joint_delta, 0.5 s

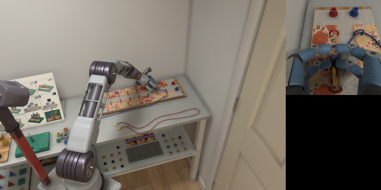R joints -17 59 69 119 -46 13, 1092 81 36, 50 -50 -71, -70 -72 2, 6, tips 18 -11 131, 18 11 130, -18 12 131, -18 -12 131. Torso joints 376. Camera -12 -548 1082, 62 41 -66, 51 -86 -5

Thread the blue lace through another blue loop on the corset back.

R500501500498501502494t500507500i500491500m500491500r500509500
